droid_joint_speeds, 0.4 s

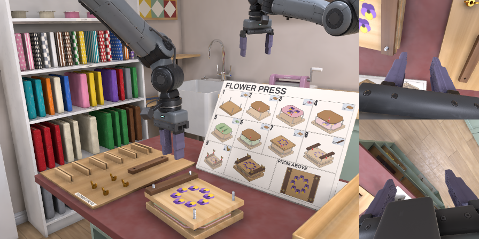R joints 43 -6 -12 68 0 -102 14, 662 -126 1200, 16 -3 -99, -2 -100 3, 94. L joints 61 56 -109 104 -49 -25 67, 326 299 964, -1 -2 -100, 91 42 -1, 44. Torso joints 772. Base. Camera -509 491 1286, 94 -24 -26, -26 -96 -4

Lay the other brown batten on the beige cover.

[0.00, 0.00, 0.00, 0.00, 0.00, 0.00, 0.00, 0.00, 0.12, -0.38, 0.01, -0.86, -0.03, 0.47, -0.16, 0.53, 0.000, 0.000, 0.000, 0.000]
